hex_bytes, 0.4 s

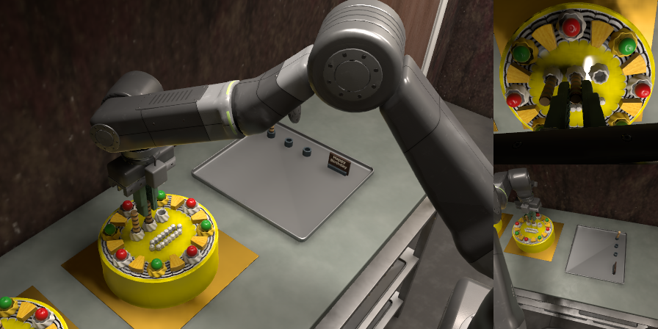R -157 678 688, 0 100 0, 64 0 77, 11. Base. Camera 813, 2 64 77, 100 -3 0

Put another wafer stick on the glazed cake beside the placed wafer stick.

800800800800800800D4F800800800
